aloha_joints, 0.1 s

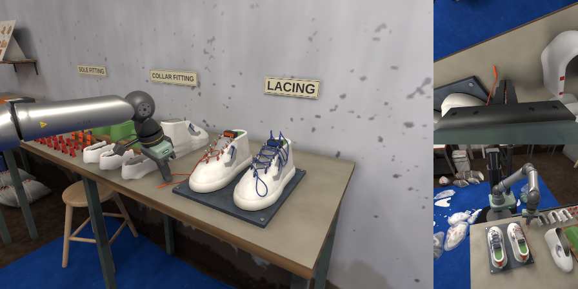R joints -77 47 -95 95 48 74 -5, 545 147 17, 26 -7 -96, 26 97 0, 3. Torso joints 245. Base. Camera 69 -349 374, 77 52 -36, 56 -83 0
[-1.343, 0.822, -1.654, 1.662, 0.844, 1.294, -0.094, 0.03, 0.245, 0.000, 0.000, 0.000]

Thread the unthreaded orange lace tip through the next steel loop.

[-1.360, 0.820, -1.662, 1.672, 0.841, 1.292, -0.090, 0.17, 0.245, 0.000, 0.000, 0.000]
